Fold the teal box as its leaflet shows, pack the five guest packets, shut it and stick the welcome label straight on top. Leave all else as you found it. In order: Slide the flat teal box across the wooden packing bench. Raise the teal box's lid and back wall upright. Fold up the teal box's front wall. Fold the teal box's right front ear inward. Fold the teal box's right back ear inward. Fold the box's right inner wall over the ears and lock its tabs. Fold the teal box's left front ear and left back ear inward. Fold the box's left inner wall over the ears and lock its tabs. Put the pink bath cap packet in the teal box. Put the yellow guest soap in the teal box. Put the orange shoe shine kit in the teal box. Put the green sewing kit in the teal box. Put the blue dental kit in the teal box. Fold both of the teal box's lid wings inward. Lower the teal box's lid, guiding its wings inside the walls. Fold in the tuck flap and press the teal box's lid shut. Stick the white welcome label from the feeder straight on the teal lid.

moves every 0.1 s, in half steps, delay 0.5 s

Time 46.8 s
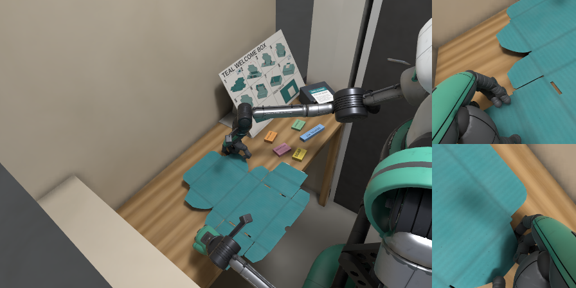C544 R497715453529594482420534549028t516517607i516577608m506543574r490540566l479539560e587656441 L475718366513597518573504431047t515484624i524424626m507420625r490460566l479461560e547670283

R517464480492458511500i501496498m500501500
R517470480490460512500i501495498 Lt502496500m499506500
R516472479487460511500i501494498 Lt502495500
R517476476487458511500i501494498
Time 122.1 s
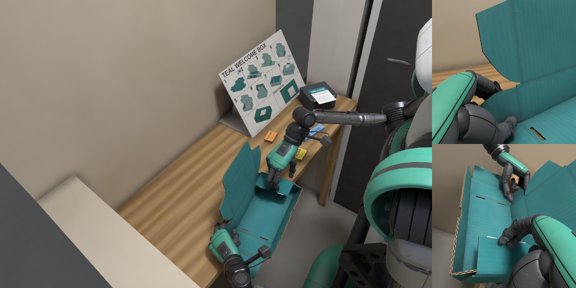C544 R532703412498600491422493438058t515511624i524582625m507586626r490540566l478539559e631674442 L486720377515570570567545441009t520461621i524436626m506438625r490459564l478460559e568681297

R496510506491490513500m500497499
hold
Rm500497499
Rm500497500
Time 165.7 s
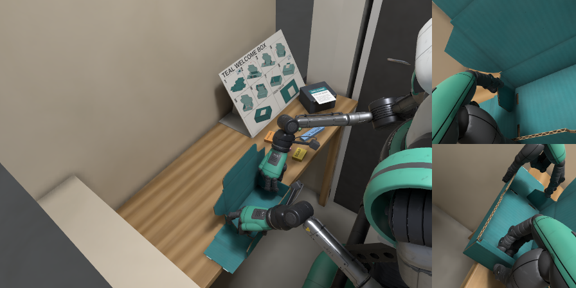C544 R527712414503600504439505421008t515537622i523560624m506561624r490543556l478542551e620671445 L501711374481598508590520462094t518500626i523392623m507391624r490460566l479461560e581678292

R500522500t504531485i498486495m499485493
hold
hold
R498514501498500501500
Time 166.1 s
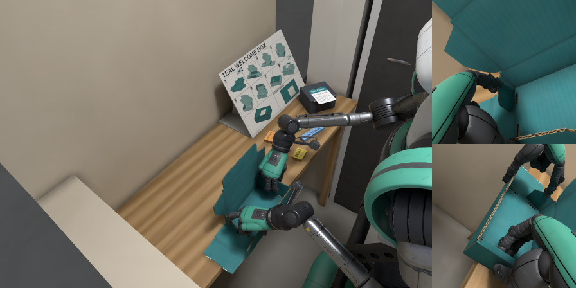C544 R527712415503600504438505421008t515537622i523560624m506560624r490543556l478542551e620671445 L501711374481598508590520462093t518499626i524391623m507391624r490460566l479461560e581678292

R499510503493500504500
R501506502488500508500
R501502502485500510500
R501502502484500512500
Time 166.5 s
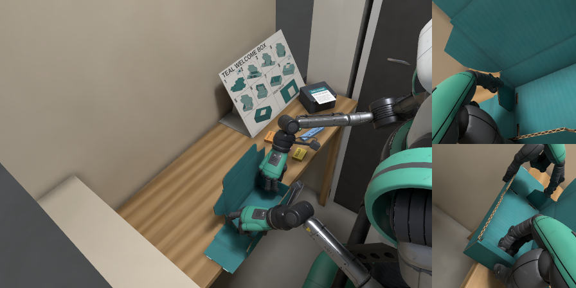C544 R527712415502600504439504421008t515537622i523560624m506560623r490543556l478542551e620671445 L501711374481598508590520462093t518499626i524391623m507391624r490460566l479461560e581678292

R500502504484500512500
R499502503489500510500t504528485i498484493m499483491
hold
L500508500
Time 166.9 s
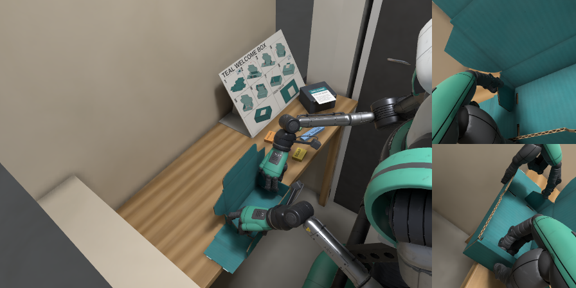C544 R527712415499600498439498421007t515538622i523561624m506561624r490543556l478542551e623672445 L501711374481598508590520462093t518499626i524391623m507391624r490460566l479461560e581678292

hold
hold
R496502497497502499500t502514495i499491497m501491496
R497504495496502497500t500500501i500500501m500499500
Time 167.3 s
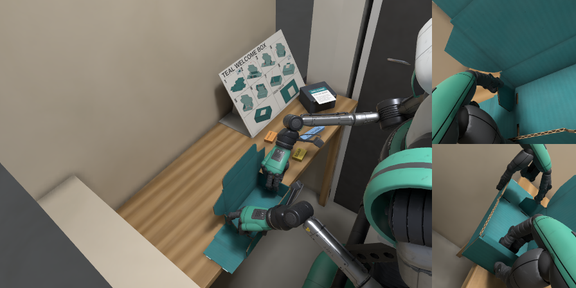C544 R527712415492599490439487421007t516540622i523562625m504561625r490543556l478542551e626673445 L501711374481598508590520462093t517499626i524391623m507391624r490460566l479461560e581678292

R496506491496500495500t500499500i500501500m500501500
R497510490496500495500t500499500i500502500m499502500
R498512492t501501499
R499514494498500496500m500501500
R500514496498500496500t501504499
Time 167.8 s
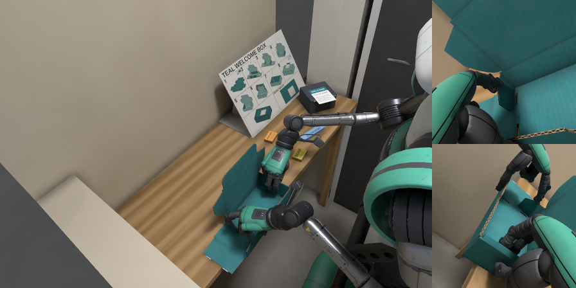C544 R527712415492599489439486422008t515539622i524561625m504561625r490543556l478542551e626673445 L501711374481598508590520462093t517499626i524391623m507391624r490460566l479461560e581678292

R500514496496500497500t502505498
R500518496496500497500t502507498
R500520496
R502520495497500495500t501498501i500501500m503500500r500497511l501497509
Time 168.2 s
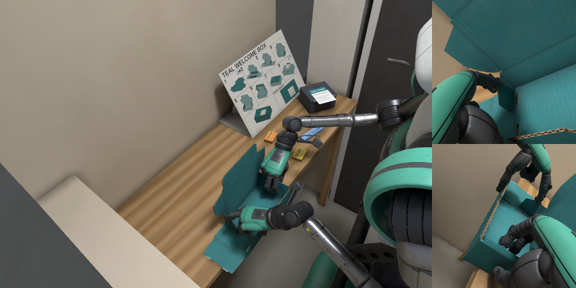C544 R527713414494599487439486422016t514533623i524564625m503564625r490543556l478542551e625673444 L501711374481598508590520462093t517499626i524391623m507391624r490460566l479461560e581678292

Rt501502500i500498499m503498499r500497510l501498508
Rt502507499i499495499m502495498r500498507l501499505
Rt502512497i499493499m500493498r500501502l500501498 Li500506502
Ri499495499r499501500
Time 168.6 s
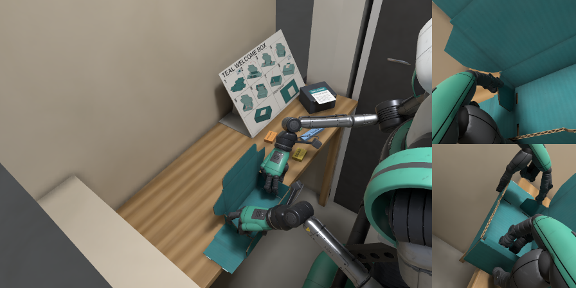C544 R527714413495599486439486422017t514532623i524564625m503564625r490544555l478542551e625673444 L501711374481598508590520462093t517499626i524391623m507391624r490460566l479461560e581678292

Rm500497499r499501499
Rt501507499i500500499m500500499l501501498
Rt501505499i500501500m500501500l501501498
Rt501503500i501502501m500502501l500501498
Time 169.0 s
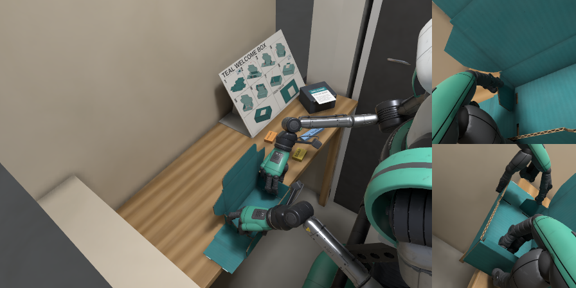C544 R527714413495599486438486423017t514531623i523562625m506562624r490541558l479539558e625673444 L501711374481598508590520462093t517498626i524391623m507391624r490460566l479461560e581678292

Rt501502500r500499503l500500499
Rt501502500i500501501m500502501r500498504l500499501
R504518498t501502500i500501500r500498506
Rt501501500i500501500l501499502
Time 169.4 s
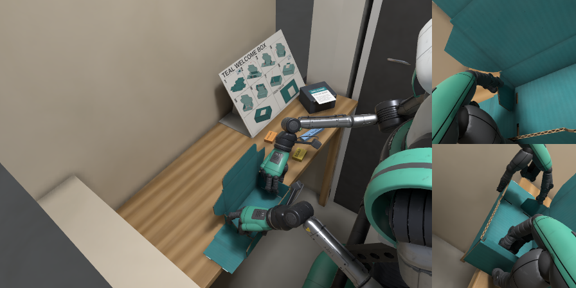C544 R527714413496599486438486422015t514530624i523560624m506560624r489543556l479541554e624673444 L501711374481598508590520462093t517498626i524391623m507391624r490460566l479461560e581678292

Rr500498507l501500502
Rl501500502
Rr500499507l501500502
Rt500501500
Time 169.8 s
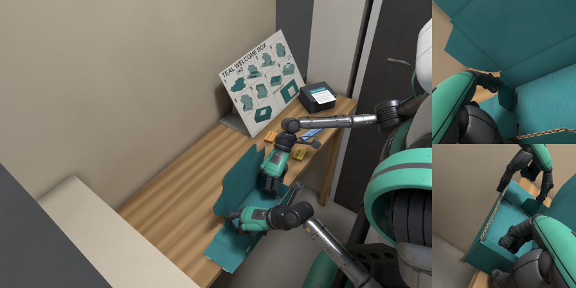C544 R527714413496599486438486422018t514529624i524562625m506562625r490543555l478540554e624673443 L501711374481598508590520462093t517498626i524391623m507391624r490460566l479461560e581678292

hold
Rr500499507l500500501
hold
R504522498501498493500t501505499i500498500m500498499
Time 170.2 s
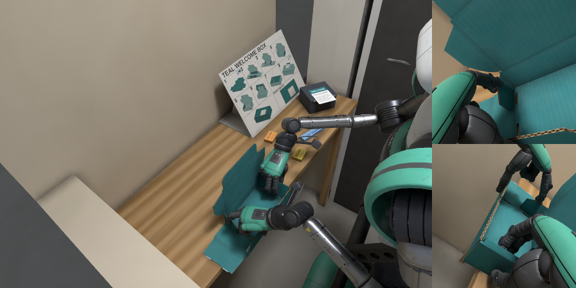C544 R527714413495599486438486423020t515528624i524563625m506563625r490541557l478540556e624673443 L501711374481598508590520462093t517498626i524390623m507391624r490460566l479461560e581678292

R504522500505498488500t501511497i499495499m500495498r500500505l501500499
R504522500509498487500t502518494i499492497m500492496r500501503l501501498
R504522500510498484500t502519494i499492497m500492497r500502500
R504522498510498484500t502518494i499493498m500493498l501501498
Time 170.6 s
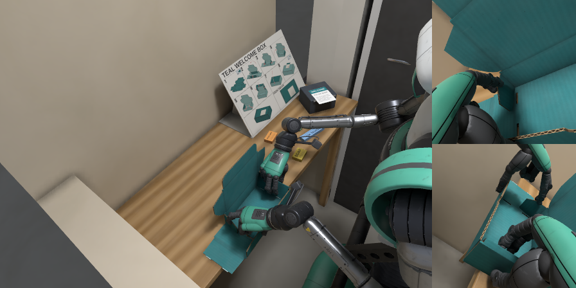C544 R527714413495599486438486423020t515528625i524564625m506564625r490540558l478539557e625673443 L501711374481598508590520462093t517498626i524390623m507391624r490460566l479461560e581678292

R504522498507500488500t502517494i499496499m500496499r500501500l500501498
R504522500505500491500t502517494l500500498
R504524500505500491500i500498499m500498499r500500501l500500498
R504524500502500490500t502516495l500501498
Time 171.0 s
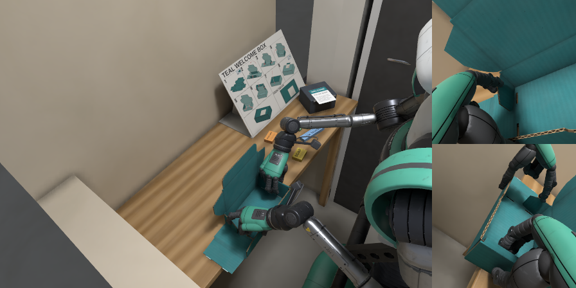C544 R527714413499600491438492422012t515532623i523559624m506559623r490542557l478540556e623673444 L501711374482598508590520462093t517498626i524390623m507391624r490460566l479461560e581678292

Rr500499501l500501498
Rl500501498
hold
Rr500500501
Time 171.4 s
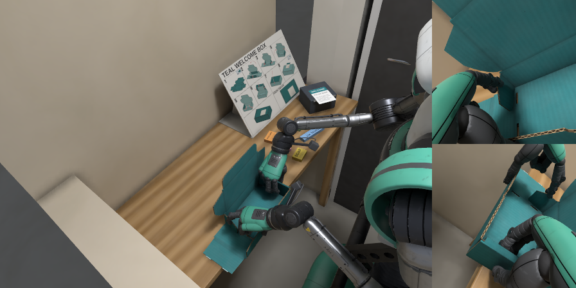C544 R527715414505600499439502421006t515534623i522556623m506555622r490544555l478541554e620672445 L501711374482598508590520462093t517498626i524390623m507391624r490460566l479461560e581678292

hold
R504526500498502496500
R504530500500502496500
hold
R506528499497500495500
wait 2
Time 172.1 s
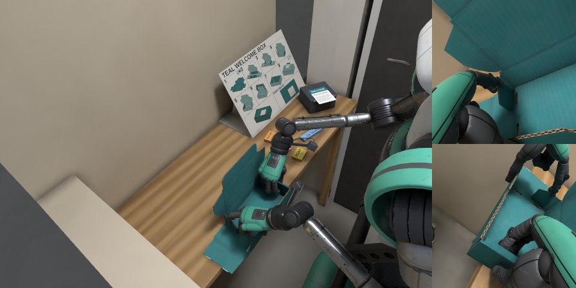C544 R527715414507600500439504421005t515535623i523555623m506555622r490544555l478542551e619671445 L501711374482598508590520462093t517498626i524390623m507391624r490460566l479461560e581678292

Rt501512496
R506524499494502496500t500505499i500499500m500499500r500500501
Rt500499500i500501500m500501500r500500501
R507520501495502498500t500499500i500502500m500502500r500500501
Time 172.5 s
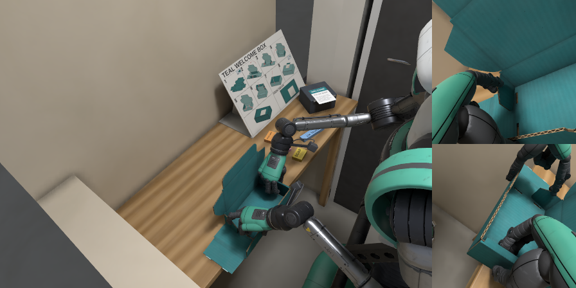C544 R527715414507600502439506421005t516535623i523555623m506555622r490544554l478542551e618671445 L501711374482598508590520462093t517498626i524390623m507391624r490460566l479461560e581678292

R508510503496502502500t500499499i500503500m500503500r500500501
R508498503498502505500t500499499i500503500m500503500
R506488504500502509500t500496500i500506501m500506501r500500502l500500501
R503480505500500509500t500495501i501509502m500509502r500498507l501498503
R500484504499500507500i501510502m500510502r500498504l501497504
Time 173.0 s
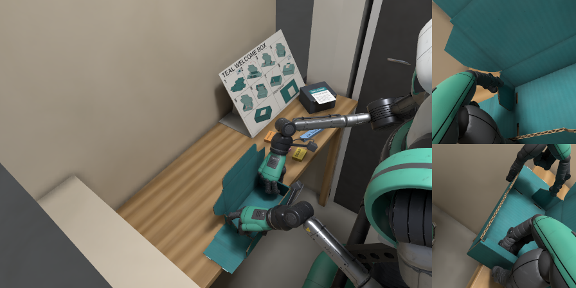C544 R527715413507600501439505421007t515533624i523555623m506555622r490543554l478542551e618671444 L501711374482598508590520462093t517498626i524390623m507391624r490460566l479461560e581678292

Rt500497501i501509502m500509502r500498507l501499504
R500500500i500506501m500506502r500499502l500500502
Rr500500502l500500502
Rr500500502l500500502
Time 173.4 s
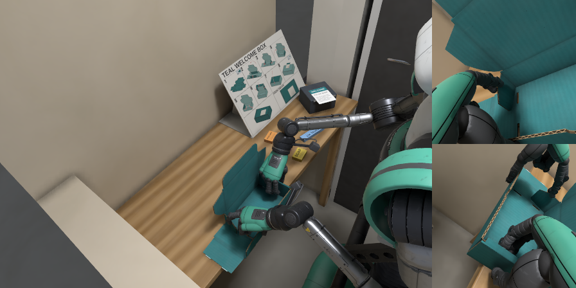C544 R528714414502600501439502421017t515529623i523562624m506562623r490543555l478542552e622672445 L501711374481598508590520462093t518499626i524391623m507391624r490460566l479461560e581678292

Ri500498500m500499500
Ri500496500m500498500r500500502l501500502
R498504501m500497500r500500502
Ri500496499r500500502
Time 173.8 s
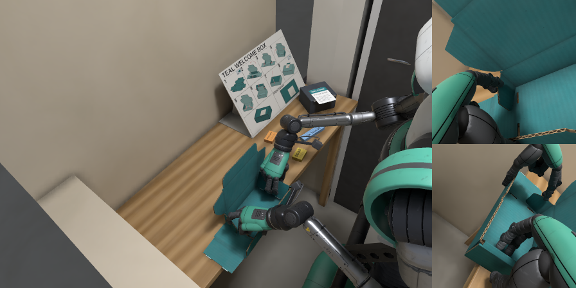C544 R528712414500600500439500421031t515526624i524572626m506572625r490541562l478540556e623672445 L501711374482598508590520462093t518499626i524391623m507391624r490460566l479461560e581678292

Rm500497500l500499501
R499502503
Rm500497499
Ri499498500
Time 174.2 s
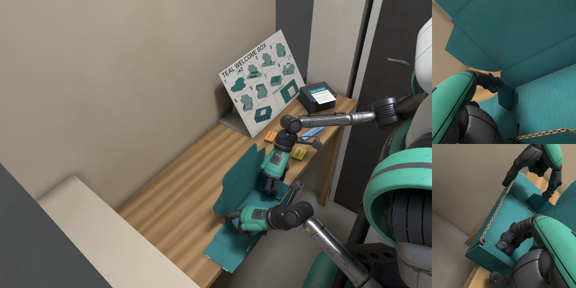C544 R528712414500600500439500421032t515525624i524572626m506572626r490541564l478540558e623672445 L501711374482598508590520462093t518499626i524391623m507391624r490460566l479461560e581678292

hold
R501500502498500501500t500504500i499500500
R500502500496500500500m500499500
R500502500491500500500t500504500i500501500
